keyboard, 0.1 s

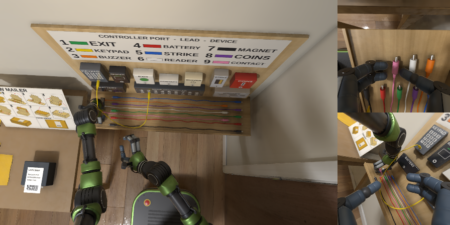R -221 1096 118, -58 21 78, 48 -69 54, 48, tips 0 -33 130, 12 32 131, -12 32 131. L -368 1268 283, 0 100 1, 14 -1 99, 21, tips 0 19 129, 12 -19 130, -12 -19 130. Base. Camera 1268, -2 98 22, 100 2 0

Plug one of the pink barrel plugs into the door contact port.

-
